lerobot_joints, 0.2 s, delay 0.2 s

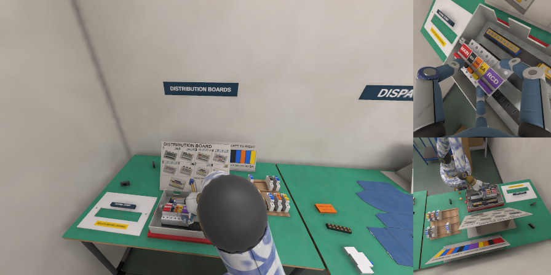R joints -65 24 -45 132 95 46 32, 410 300 97, 19 64 -74, 12 -77 -63, 69, tips 0 -45 147, 39 22 146, -35 16 145. Torso joints 521. Base. Camera 29 158 720, 86 6 -51, 7 -100 0
{"j1.pos": -64.9, "j2.pos": 23.5, "j3.pos": -45.4, "j4.pos": 131.5, "j5.pos": 94.7, "j6.pos": 45.8, "j7.pos": 31.9, "grip.pos": 49, "thumb_x.pos": 0.0, "thumb_y.pos": -45.1, "thumb_z.pos": 147.0, "index_x.pos": 38.7, "index_y.pos": 22.4, "index_z.pos": 146.4, "middle_x.pos": -34.5, "middle_y.pos": 15.5, "middle_z.pos": 144.8, "t1.pos": 521.5, "forward.pos": 0.0, "left.pos": 0.0, "turn_left.pos": 0.0}

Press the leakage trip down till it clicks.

{"j1.pos": -66.1, "j2.pos": 17.9, "j3.pos": -47.1, "j4.pos": 130.5, "j5.pos": 86.0, "j6.pos": 43.9, "j7.pos": 37.2, "grip.pos": 63, "thumb_x.pos": 0.0, "thumb_y.pos": -41.1, "thumb_z.pos": 146.0, "index_x.pos": 35.7, "index_y.pos": 20.4, "index_z.pos": 146.4, "middle_x.pos": -45.3, "middle_y.pos": 36.5, "middle_z.pos": 146.4, "t1.pos": 520.9, "forward.pos": -0.1, "left.pos": -0.1, "turn_left.pos": 0.0}
